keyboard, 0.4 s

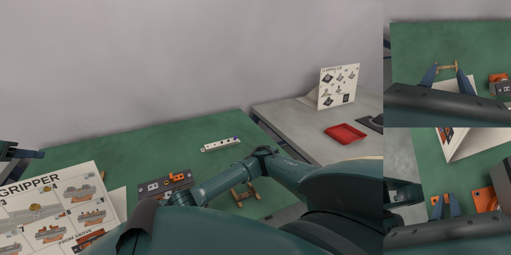R -117 536 70, -45 88 -13, -27 0 96, 13. L -488 322 225, 1 87 49, 100 -1 0, 48. Base. Head -17 43. Camera 1426, 0 68 73, 100 0 0

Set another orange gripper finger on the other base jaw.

R> r6 x12
